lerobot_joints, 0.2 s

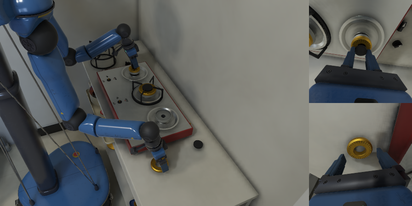R joints 39 3 100 9 -92 -39, 424 -452 43, 25 0 -97, 0 100 0, 94. L joints -11 11 109 -3 -105 10, 527 140 144, 25 0 -97, 0 100 0, 34. Torso joints 701. Base. Camera 102 -1039 1007, 32 66 -68, 92 -40 4
{"right_j1.pos": 39.5, "right_j2.pos": 2.9, "right_j3.pos": 99.8, "right_j4.pos": 9.3, "right_j5.pos": -91.6, "right_j6.pos": -38.5, "right_grip.pos": 100, "left_j1.pos": -11.0, "left_j2.pos": 10.7, "left_j3.pos": 108.9, "left_j4.pos": -2.8, "left_j5.pos": -105.2, "left_j6.pos": 9.6, "left_grip.pos": 36, "t1.pos": 701.3, "forward.pos": 0.0, "left.pos": 0.0, "turn_left.pos": 0.0}

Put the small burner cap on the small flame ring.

{"right_j1.pos": 39.5, "right_j2.pos": 2.6, "right_j3.pos": 96.8, "right_j4.pos": 9.3, "right_j5.pos": -88.1, "right_j6.pos": -39.1, "right_grip.pos": 100, "left_j1.pos": -10.9, "left_j2.pos": 10.1, "left_j3.pos": 107.9, "left_j4.pos": -2.8, "left_j5.pos": -103.6, "left_j6.pos": 9.7, "left_grip.pos": 0, "t1.pos": 701.3, "forward.pos": 0.0, "left.pos": -0.1, "turn_left.pos": 0.0}
